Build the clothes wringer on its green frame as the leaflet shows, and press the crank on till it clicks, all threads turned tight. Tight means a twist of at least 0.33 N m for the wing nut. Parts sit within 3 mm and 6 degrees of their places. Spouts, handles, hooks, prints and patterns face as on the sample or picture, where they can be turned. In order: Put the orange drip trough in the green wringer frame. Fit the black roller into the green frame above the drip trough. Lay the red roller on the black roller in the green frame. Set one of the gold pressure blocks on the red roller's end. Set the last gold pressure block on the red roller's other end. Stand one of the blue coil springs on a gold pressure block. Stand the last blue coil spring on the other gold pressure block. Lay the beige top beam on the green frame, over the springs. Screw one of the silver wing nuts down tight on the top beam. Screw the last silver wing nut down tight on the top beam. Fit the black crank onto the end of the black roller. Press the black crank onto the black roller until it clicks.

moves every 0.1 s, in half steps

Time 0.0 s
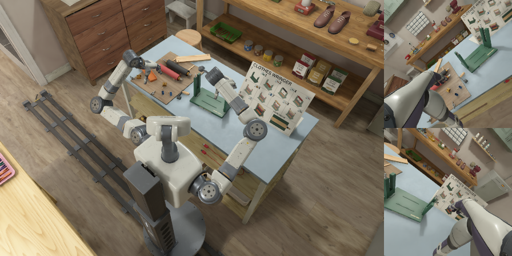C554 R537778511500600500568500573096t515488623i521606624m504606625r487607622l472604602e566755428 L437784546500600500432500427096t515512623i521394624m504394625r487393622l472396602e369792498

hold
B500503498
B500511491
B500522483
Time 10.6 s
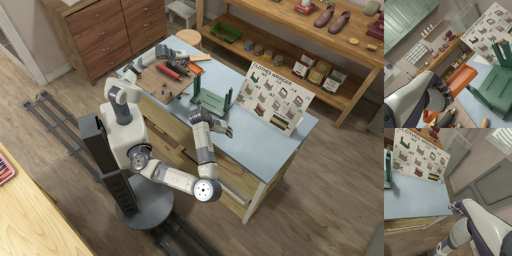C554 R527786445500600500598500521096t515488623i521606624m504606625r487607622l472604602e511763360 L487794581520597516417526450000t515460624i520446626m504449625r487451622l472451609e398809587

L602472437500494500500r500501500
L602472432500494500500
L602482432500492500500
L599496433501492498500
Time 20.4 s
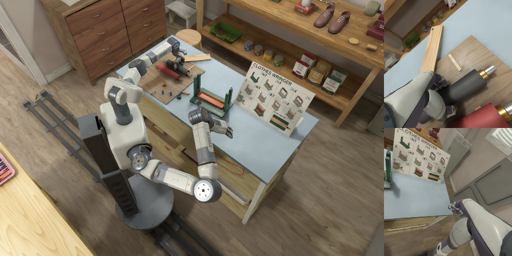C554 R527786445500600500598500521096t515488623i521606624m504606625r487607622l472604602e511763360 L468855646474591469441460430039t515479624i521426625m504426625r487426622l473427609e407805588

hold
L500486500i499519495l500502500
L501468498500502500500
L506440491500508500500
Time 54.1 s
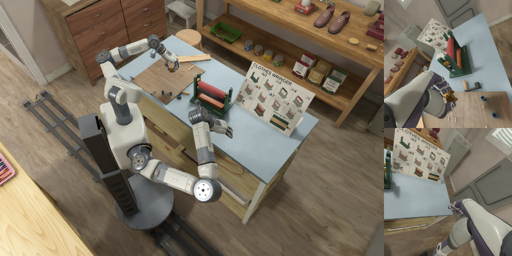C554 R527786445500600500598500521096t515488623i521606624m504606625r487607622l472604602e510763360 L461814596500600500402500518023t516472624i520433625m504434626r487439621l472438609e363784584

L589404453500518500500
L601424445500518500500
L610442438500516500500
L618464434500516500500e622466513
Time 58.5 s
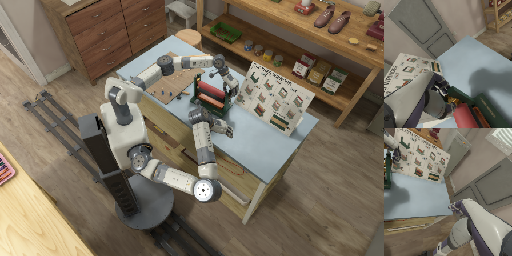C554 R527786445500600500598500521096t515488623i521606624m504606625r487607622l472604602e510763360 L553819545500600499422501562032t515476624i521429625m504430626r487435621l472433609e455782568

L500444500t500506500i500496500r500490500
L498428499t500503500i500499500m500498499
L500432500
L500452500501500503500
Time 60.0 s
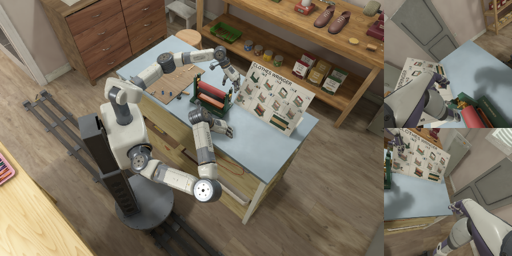C554 R527786445500600500598500521096t515488623i521606624m504606625r487607622l472604602e510763360 L552805545499600500422500562083t515503625i523403627m505406627r489456597l477450597e457775565

Lr501505473l502512465
Ll500501481
Lr500500498
L497500501t500495501i500506501m500506500r500499496l500499497
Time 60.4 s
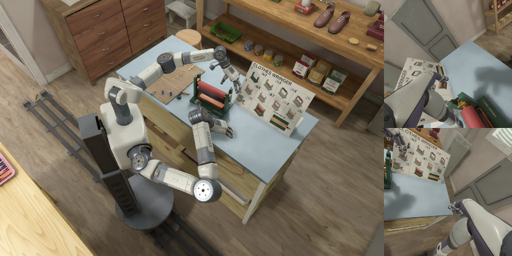C554 R527786445500600500598500521096t515488623i521606624m504606625r487607622l472604602e510763360 L553805545499600500422500562096t515512623i524395625m506394625r490461570l479462561e457775565

L487498506t500489501i500513501m500512500r500499496
L470494512t499486501m500512500
L443488521t500488500m500512500e445496547
L417484532500502500500t500489500i500507499m500512500e425496561
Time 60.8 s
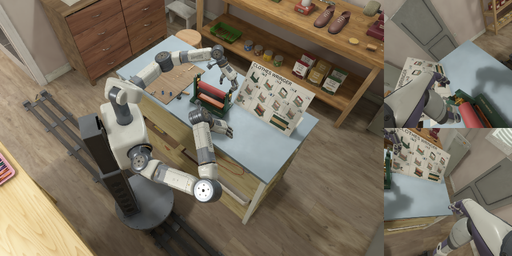C554 R527786445500600501598500521096t515488623i521606624m504606625r487607622l472604602e510763360 L547804547499600500422500562075t515498625i524408626m506408625r490460566l478461560e452775570

L393480542t500488500i500510500m500512500e405498568
L377480546498502499500t500487500i500511500m500512500e389504568
L370486548498502499500t500489500i500511500m500512500e376508563
L369494550t500491500i500511500m500512500e376510553
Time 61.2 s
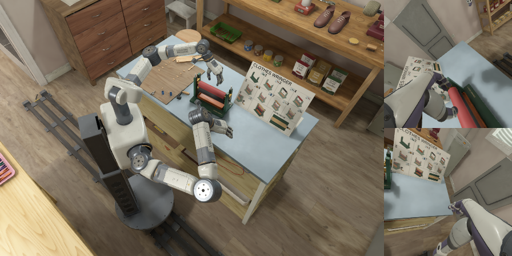C554 R527786445500600501598500521096t515488623i521606624m504606625r487607622l472604602e510763360 L525800556500600500423500563046t515483625i524421626m506423625r490460566l478461560e431775583

L370508548499502502500t500492500i500511500m500505500
L372522549499502502500t500498500i500506500m500504500
L375542546499504502500t500497500i500504500m500502500
L381556546t500498499i500503499m500503499l501500499
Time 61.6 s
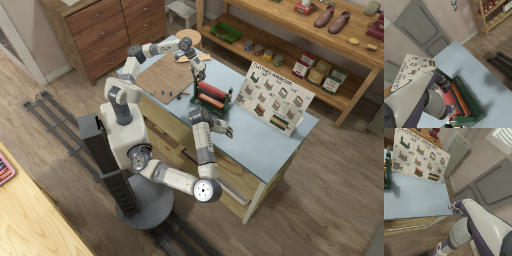C554 R527786445500600501598500521096t515488623i521606624m504606625r487607622l472604602e510763360 L500804565501600500423501564032t515477625i524431626m506430625r490460566l478461560e406780590

L386570545t500491498i500505499m500505499r500500498l501500498
L392578541499502502500t500498500i500501500m500501500r500500499l500500499
L395584538t500494499i500503500m500503500r500500498l500500499
L399586538500502500500t500503501i500497501m500498501r500500501l500500501
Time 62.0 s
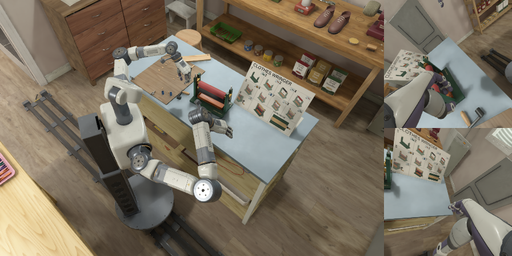C554 R527786445500600501598500521096t515488623i521606624m504606625r487607622l472604602e510763360 L479818573500600500424500565023t515472624i524434625m506434625r490460565l479461559e383784589

L404588536500502500500i500498500
L414584533
L430576526
L444566521500502500500
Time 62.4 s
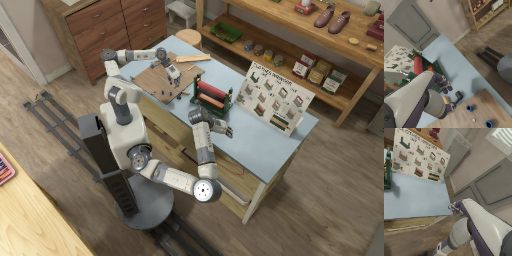C554 R527786445500600501598500521096t515488623i521606624m504606625r487607622l472604602e510763360 L462834579500600500425501566027t515474624i524432625m506432625r490460566l479461559e366784585

L465556512
L482542508
L495524502
hold
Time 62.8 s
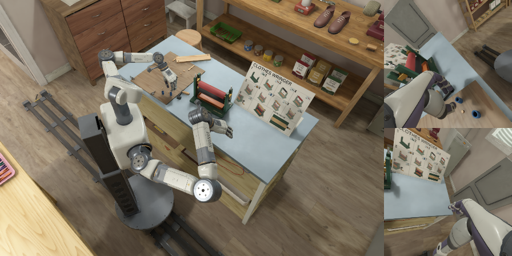C554 R527786445500600500598500521096t515488623i521606624m504606625r487607622l472604602e510763360 L457843581500600500426501567028t515474624i524432625m506432625r490460566l479461559e362783583

hold
hold
L500514500500502500500
L502528501502504501500
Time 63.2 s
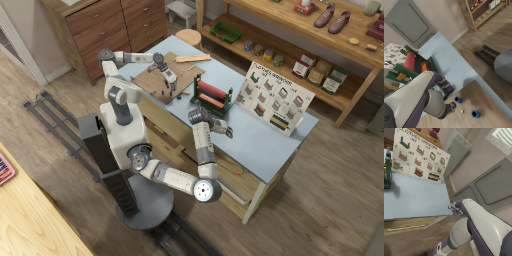C554 R527786445500600500598500521096t515488623i521606624m504606625r487607622l472604602e510763360 L457845581500600500426500567028t515474624i524432625m506432625r490460566l479461559e363783583

L501540503
L501542503
L500540500
L498534499
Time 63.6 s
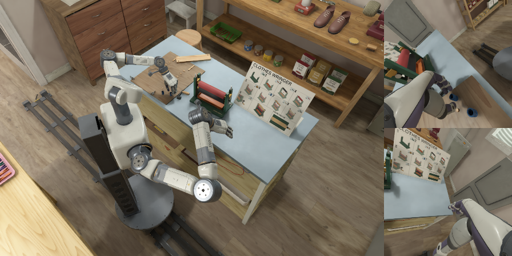C554 R527786445500600500598500521096t515488623i521606624m504606625r487607622l472604602e510763360 L457853581500600500427500568028t515474624i524432625m506432625r490460566l479461559e364784584

L500520500
hold
hold
Lt500495500i500506500m500505500
Li500510500
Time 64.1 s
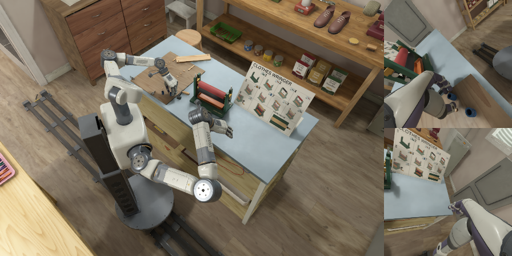C554 R527786445500600500598500521096t515488623i521606624m504606625r487607622l472604602e510763360 L457854581500600500427500568026t515474624i524433625m506433626r490460566l479461559e365784584

Lt500495500i500505500m500506500
Lt500496500i500505500m500506500
Lt500496500
Lt500496500
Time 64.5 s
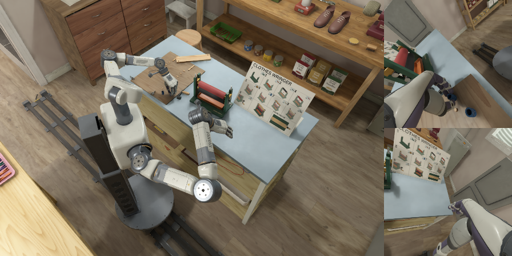C554 R527786445500600500598500521096t515488623i521606624m504606625r487607622l472604602e510763360 L457854581500600500427500568013t515468625i524441626m506441626r490460566l479461559e365784584

Lt500496499i499502499m500502499
Lt501492497i499504498m500504498r500500497l500500498
L500502500t501490496i499506498m500505497
Lr500500497l501500497
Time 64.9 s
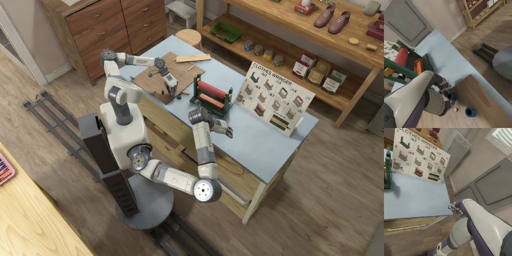C554 R527786445500600500598500521096t515488623i521606624m504606625r487607622l472604602e510763360 L457854581500600500427500568010t515466624i524441625m507442625r490460564l478461558e365784584

Lt501490497i499506498m499505498r500500497
Lr500500497l501499498
Lr500500497l501500498
Lr500500497l500500498
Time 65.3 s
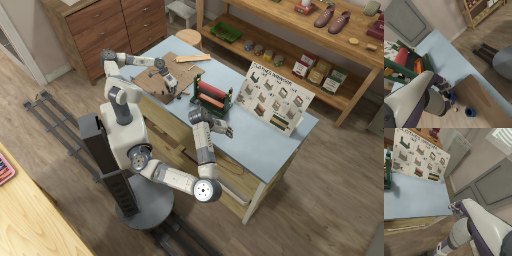C554 R527786445500600500598500521096t515488623i521606624m504606625r487607622l472604602e510763360 L457854581500600500427500568008t515466623i524442625m506443624r490460560l479460555e365784584

hold
Lm500503499r500499497l500500498
hold
hold
L500484500t502493498r499499499l500499499
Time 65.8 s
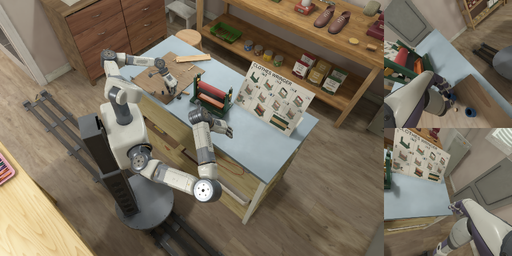C554 R527786445500600500598500521096t515488623i521606624m504606625r487607622l472604602e510763360 L457854581500600500427500568008t515465623i524442625m506443625r490459557l479460553e365784584

L502464501t502494499i499504499m500502499
L511436500501500503500r500499499l500499499
L524412499502498505500r500498499l500499499
L548392497505496509500
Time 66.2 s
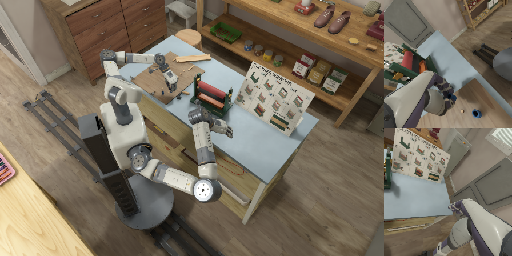C554 R527786445500600500598500521096t515488623i521606624m504606625r487607622l472604602e510763360 L459844581498600501426498568009t515466624i524441625m506443625r490458556l478459551e365784585

L568382496509494510500
Re500500500 L581380497510494513500e594498528
L585380497512492513500e610488526
L587380497512492513500e624474518
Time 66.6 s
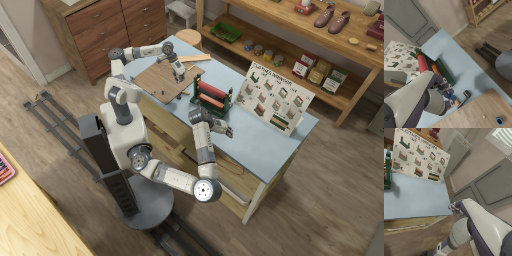C554 R527786445500600500598500521096t515488623i521606624m504606625r487607622l472604602e510763360 L471824581492599506425490565009t515466624i524441625m506443625r490457556l478458551e381784589

L589382496512492513500e631466510
L594384496511492515500t501494498i499505498e640454499
L601396494511492515500t501493498i499506498e645446486
L603432495512494513500t501492497
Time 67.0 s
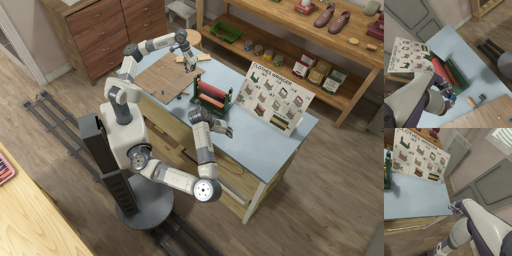C554 R527786445500600500598500521096t515488623i521606624m504606625r487607622l472604602e510763360 L490799580481597513422477559009t515466624i524442625m506443625r490457556l478458551e408776590

L598472496511494511500t501491497m500503499
L569508499508496507500t502490497i498506498
L539526500
L510524502502500501500
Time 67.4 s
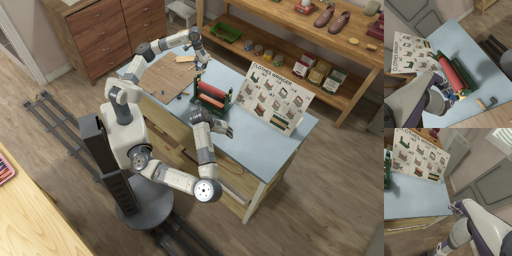C554 R527786445500600500598500521096t515488623i521606624m504606625r487607622l472604602e510763360 L505797580475595518422469555008t515465624i523442625m506442625r490457556l478458551e424772585

Lt502495498i499505498m500502499
hold
hold
Lt501494499
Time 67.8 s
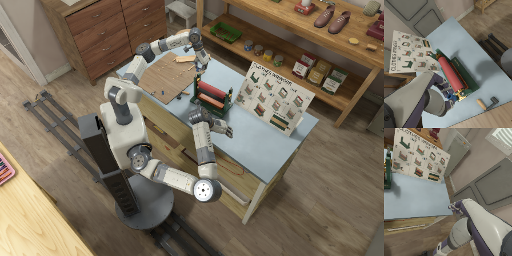C554 R527786445500600500598500521096t515488623i521606624m504606625r487607622l472604602e510763360 L505798580475595518422469555009t515466623i523442625m506443625r490457556l478458551e424773585

hold
hold
L499502502
hold
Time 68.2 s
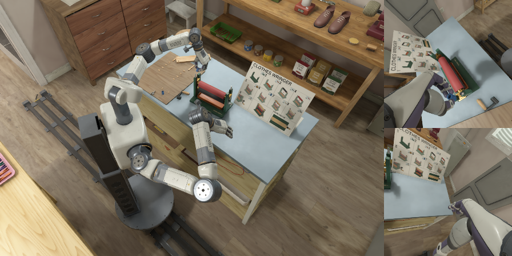C554 R527786445500600500598500521096t515488623i521606624m504606625r487607622l472604602e510763360 L505798580475595518422469555009t515466624i523442625m506443625r490457556l478458551e424773585

hold
hold
L501514498
L501530496502500501500
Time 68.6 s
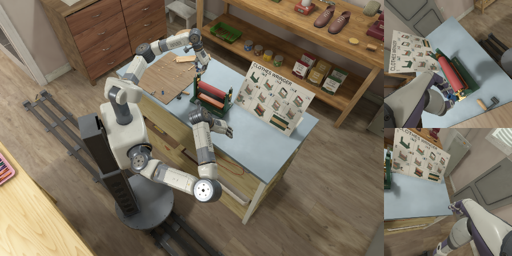C554 R527786445500600500598500521096t515488623i521606624m504606625r487607622l472604602e510763360 L505800580475595518422469555009t515466624i523442625m506443625r490457556l478458551e424773586

L501544496504500501500
L501548496504500501500
L501548498
L500542500502500501500
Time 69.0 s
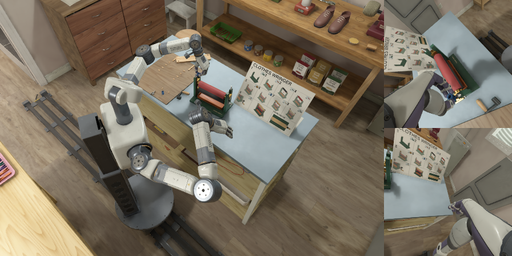C554 R527786445500600500598500521096t515488623i521606624m504606625r487607622l472604602e510763360 L505809580474594520423467554009t515466624i523442625m506443625r490457556l478458551e423777586

L500534500e490506503
L500526500
L500520500
L500516500
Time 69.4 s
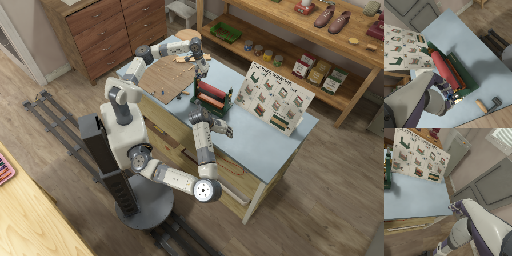C554 R527786445500600500598500521096t515488623i521606624m504606625r487607622l472604602e510763360 L505814580474594521423467554009t515466624i523442625m506443625r490457556l478458551e422778587

L500512500
hold
Lt502492498m501501500
L500502500t502491497
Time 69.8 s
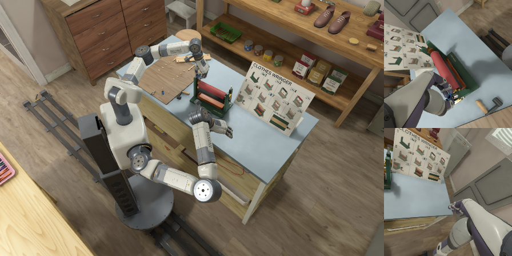C554 R527786445500600500598500521096t515488623i521606624m504606625r487607622l472604602e510763360 L505815580474594521423467554009t514466624i523442625m506443625r490457556l478458551e422778587

Lt502490497i499505499m500502500
Lt501495499i500503500m500501500
L500500500t500501501i500501500m500500499
L500498500t500503500i500498499m500498499
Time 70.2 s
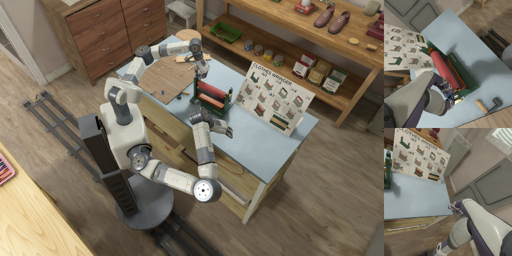C554 R527786445500600500598500521096t515488623i521606624m504606625r487607622l472604602e510763360 L505814580474594521423467554010t514468625i524442625m506442625r490457556l478458551e422778587

Lt500504500i500496500m500496500
Lt500509500i500490500m500489501r500501502l500501501
Lt500507500i500490500r500500504l500501504
L500492500t501505500i500493500m500493500r500501504l500501503
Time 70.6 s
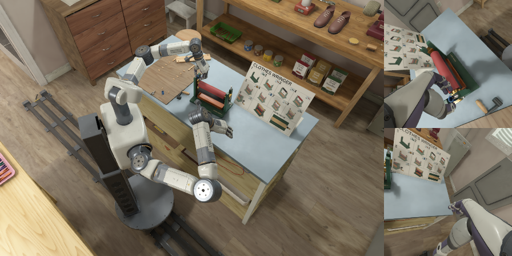C554 R527786445500600500598500521096t515488623i521606624m504606625r487607622l472604602e510763360 L505814580474594521423467554028t514475624i524432625m506432625r490457559l478460554e422778587

L500480500r500502506l501501505
L496460500t501499500i500501500m500501500r500502505
L487438501498496499500t500499500i500501500m500501500r500500503l500500503
L463422503497492497500r500500502l500500502
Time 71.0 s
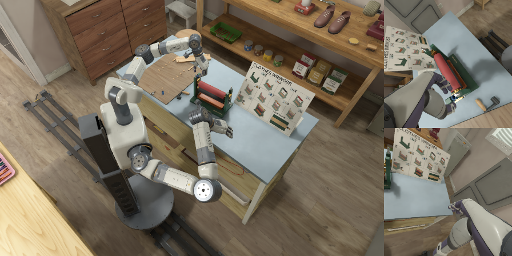C554 R527786445500600500598500521096t515488623i521606624m504606625r487607622l472604602e510763360 L503806580474595519422467553028t515475624i524432625m506432625r490459564l478460558e422776587

L433414506495486491500r500500502
L405438508492482486500
L384482511491478484500l501500501e363518522
L380534511491476486500e345530512
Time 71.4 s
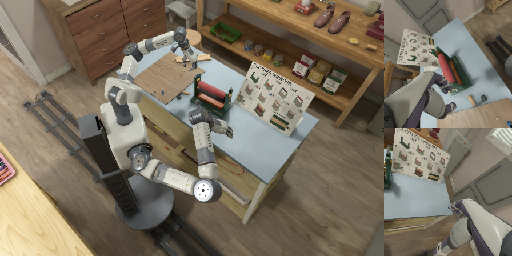C554 R527786445500600501598500521096t515488623i521606624m504606625r487607622l472604602e510763360 L485797581481597513413477544028t515475624i524432625m506432625r490459566l479460559e405776590

L386566511491476486500
L396586509492478486500
L401592506492480486500
L405596506494482487500l500501500
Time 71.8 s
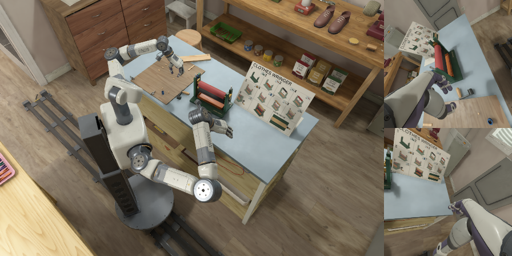C554 R527786445500600501598500521096t515488623i521606624m504606625r487607622l472604602e510763360 L465813582489599505406488532028t515475624i524432625m506432625r490459566l479460559e374783587

L405596506494482487500
L409594507494482487500
L418588507494482489500
L433580506495486490500e420504447
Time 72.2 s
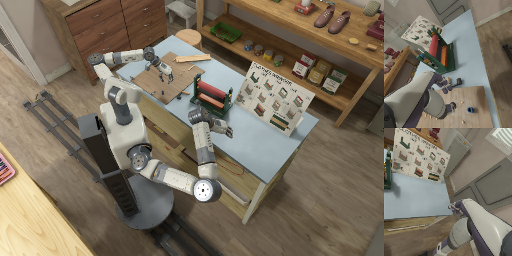C554 R527786445500600501598500521096t515488623i521606624m504606625r487607622l472604602e510763360 L449831583497600501402496521028t515475624i524432625m506432625r490459566l479461559e350784576

L447574505497490492500e441504458
L463562503498492495500e460504469
L478546502e480498486
L489532500e493500495
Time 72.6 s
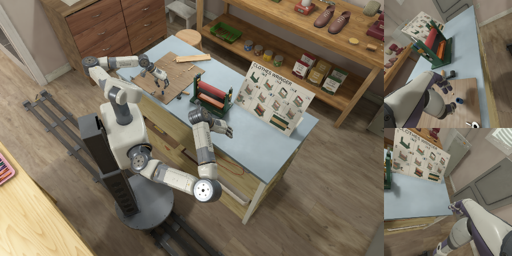C554 R527786445500600500598500521096t515488623i521606624m504606625r487607622l472604602e510763360 L442842584500600500401500517028t515475624i524432625m506432625r490459566l479461559e341784570

hold
hold
hold
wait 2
L502514501500506500500
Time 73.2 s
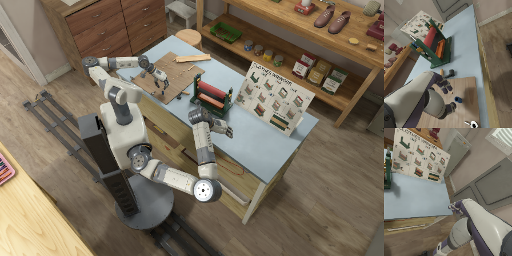C554 R527786445500600500598500521096t515488623i521606624m504606625r487607622l472604602e510763360 L442843584500600500401500517028t515475624i524432625m506432625r490459566l479461559e341784569

L503530503500510500500
L501542503500510500500
L502544501501506498500
L500540500
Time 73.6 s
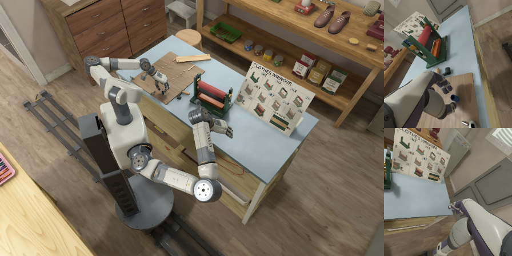C554 R527786445500600500598500521096t515488623i521606624m504606625r487607622l472604602e510763360 L443851584500600500403500522028t515475624i524432625m506432625r490459566l479461559e343784571

L500532500
L500520500
hold
hold
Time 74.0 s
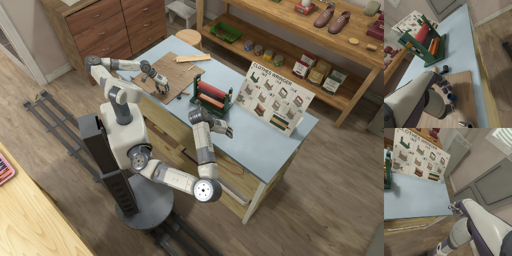C554 R527786445500600500598500521096t515488623i521606624m504606625r487607622l472604602e510763360 L443854584500600500403500522028t515475624i524432625m506432625r490459566l479461559e344784572

Lt500494500i500505500m500506500
Lt500499500i500501500m500501500
Lt500494499i500502500m500503499r500500499l500499499
Lt500496500i500504500m500505500r500501500l500499500
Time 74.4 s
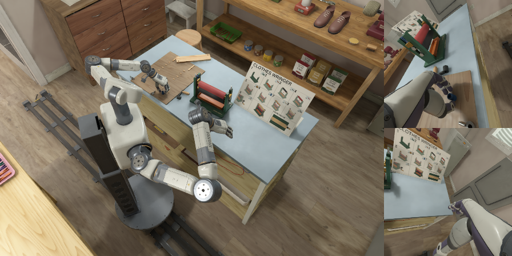C554 R527786445500600500598500521096t515488623i521606624m504606625r487607622l472604602e510763360 L443854584500600500403500522021t515471624i524434625m506435625r490459565l479461559e344784572

Li500504500m500504500
Lt500498500i500504500m500504500r500500501l500500501
Lt500497500i500504500m500503500
Lt500499500i500501500m500501500
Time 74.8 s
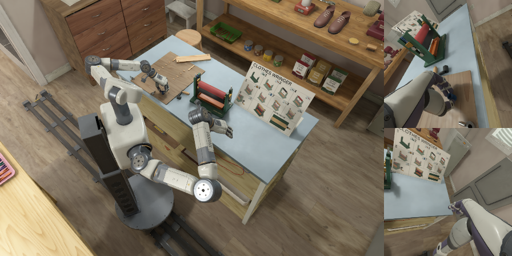C554 R527786445500600500598500521096t515488623i521606624m504606625r487607622l472604602e510763360 L443854584500600500403500522012t515467624i524439625m506440625r490460566l478461560e344784572

Lt500494498i499502499m500502499r500500498l501500499
Lt501490497i499504498m500504498r500500497l501500497
Lt501490497r500500497
Lt501492498i499505499r500500497l501500497
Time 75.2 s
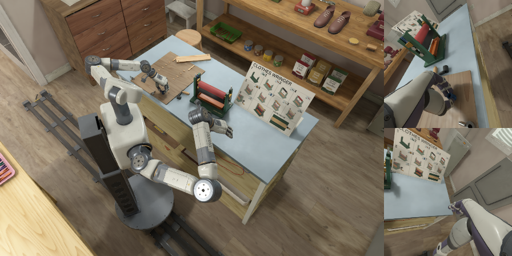C554 R527786445500600500598500521096t515488623i521606624m504606625r487607622l472604602e510763360 L443854584500600500403500522009t515464623i524439625m506441624r490460563l479461557e344784572

Lr500500497
Li499506499m500504499r500500497l500500498
Lr500500497l500500498
Lt501491498l500500498
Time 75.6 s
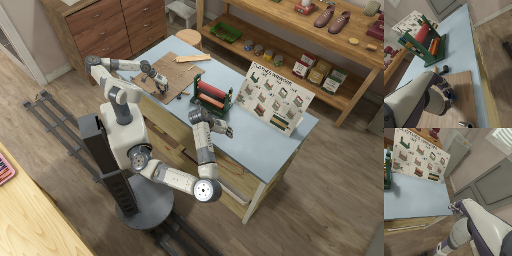C554 R527786445500600500598500521096t515488623i521606624m504606625r487607622l472604602e510763360 L443854584500600500403500522009t515465624i523440625m507442625r490460560l479460554e344784572

Lr500499497l500499498
hold
hold
L500486500m499504498r499499498l500499498
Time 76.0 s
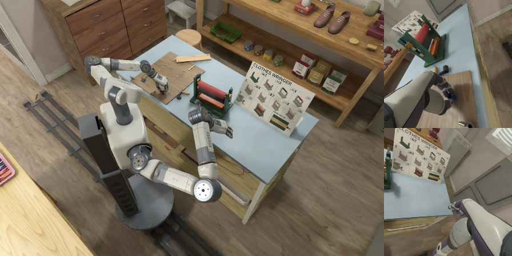C554 R527786445500600500598500521096t515488623i521606624m504606625r487607622l472604602e510763360 L443854584500600500403500522009t515465624i523440625m507442625r490459558l479459553e344784572

L500470500
L500444500
L500422500t500491497r500498499e488506491
L500402500e490508492
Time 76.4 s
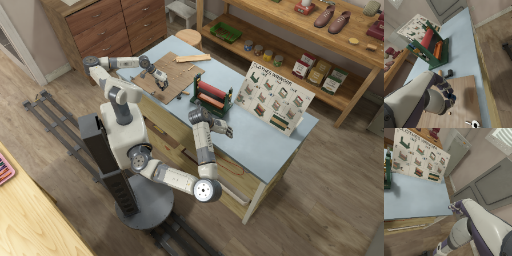C554 R527786445500600500598500521096t515488623i521606624m504606625r487607622l472604602e510763360 L443843584501600500403500522009t515464624i523440625m506442624r490458556l478459551e342784570

L500394500e497510497
L500394500
L500402500
L500424500
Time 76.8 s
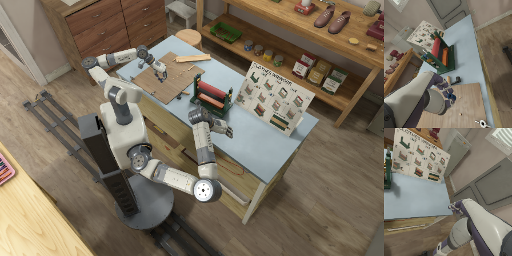C554 R527786445500600500598500521096t515488623i521606624m504606625r487607622l472604602e510763360 L443823584501600500403500522009t515464624i523440625m506442624r490457556l478459551e341785570

L500448500
L500476500
hold
hold
hold
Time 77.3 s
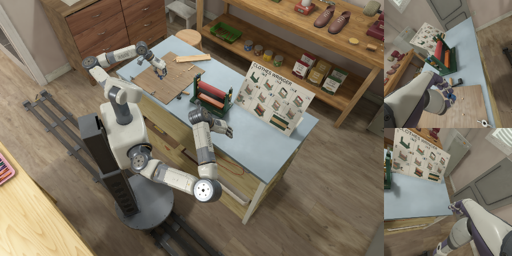C554 R527786445500600500598500521096t515488623i521606624m504606625r487607622l472604602e510763360 L442818584500600500403500522009t515464624i523440625m506442624r490457556l478459551e342785571

B500500497
B498503487
B496509472
B493514457
